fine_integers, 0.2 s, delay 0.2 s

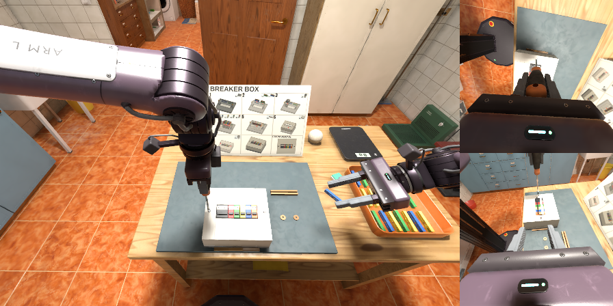R 381 -262 232, 1 86 -51, 100 -1 1, 46. L 401 67 247, 0 1 -100, 100 7 0, 33. Base. Camera 134 -1 650, 67 1 -74, 1 -100 0
38067,-26248,23212,-16015,-15875,-9182,4627,40063,6701,24723,-21391,-22926,-48,3263,0,0,0

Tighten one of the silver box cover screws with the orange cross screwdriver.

38074,-26257,23223,-16005,-15890,-9161,4627,40215,6663,24811,-9393,-29896,-5,49,6,0,0
